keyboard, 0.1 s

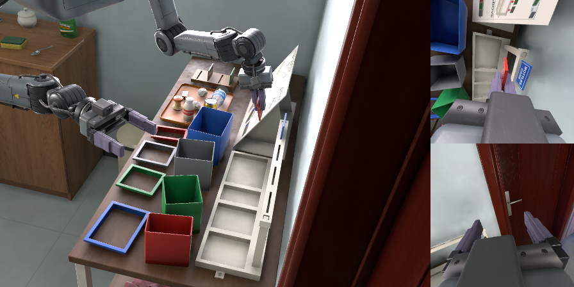R -122 602 817, 83 4 -56, -56 0 -83, 94. L 205 741 1222, 27 96 0, 94 -27 -22, 9. Base. Camera 1797, 5 59 80, 100 -9 0

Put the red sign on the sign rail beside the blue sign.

L> d7 r9 s24 l1 x9
